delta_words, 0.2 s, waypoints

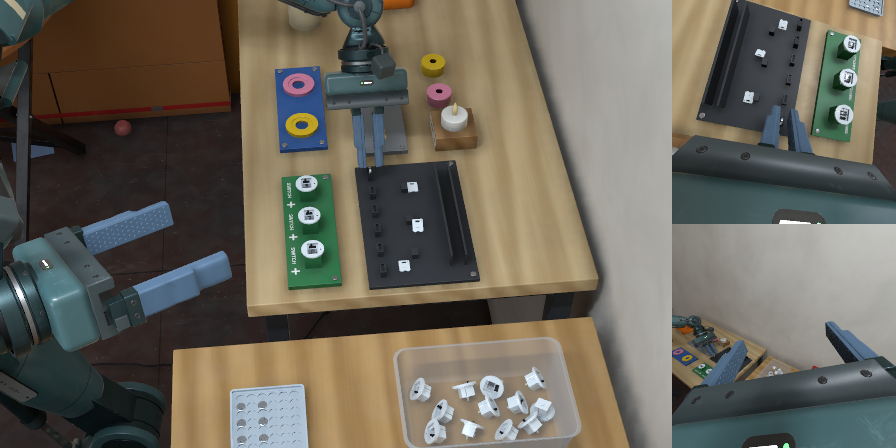R -139 666 578, 86 7 51, 50 -37 -78, 110. L 17 1099 1101, 5 82 -58, -100 0 -8, 12. Base. Camera 1946, -2 75 67, 100 3 0

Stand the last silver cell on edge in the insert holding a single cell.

R right 0 L down 7 near 1 tipaway 0 B500500500
